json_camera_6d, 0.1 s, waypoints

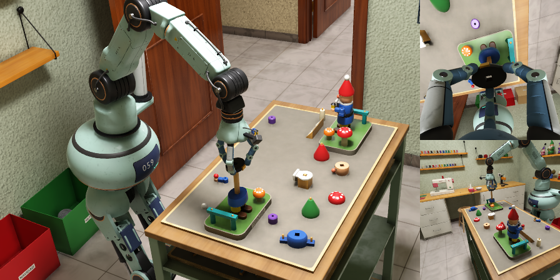R 74 68 1652, 8 85 52, -97 20 -17, 53, tips 0 -33 146, 30 17 146, -31 17 146. Base. Camera 1126, -9 -85 -52
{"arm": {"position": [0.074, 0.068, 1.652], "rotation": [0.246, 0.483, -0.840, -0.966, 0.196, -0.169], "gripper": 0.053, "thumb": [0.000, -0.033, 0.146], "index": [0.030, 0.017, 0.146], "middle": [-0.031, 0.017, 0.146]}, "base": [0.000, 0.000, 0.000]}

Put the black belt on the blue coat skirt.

{"arm": {"position": [0.077, 0.094, 1.669], "rotation": [0.248, 0.482, -0.840, -0.965, 0.204, -0.167], "gripper": 0.038, "thumb": [0.000, -0.025, 0.144], "index": [0.018, 0.011, 0.143], "middle": [-0.019, 0.010, 0.142]}, "base": [0.000, 0.000, 0.000]}
